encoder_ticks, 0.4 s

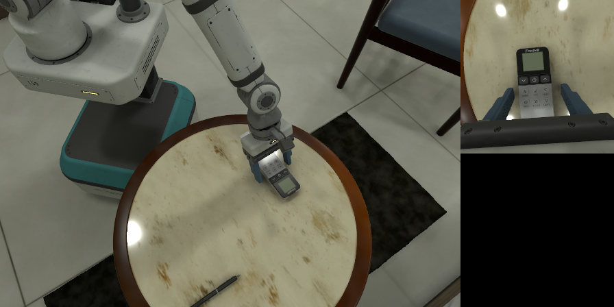R joints -77 52 100 129 -15 80, 239 588 573, 26 26 -93, 71 -70 1, 77. Torso joints 303. Camera 578 574 1284, -45 -12 -89, -21 98 -3
1169,2638,3190,3512,1878,2963,77,303

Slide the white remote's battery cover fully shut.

1171,2642,3188,3505,1885,2971,37,303
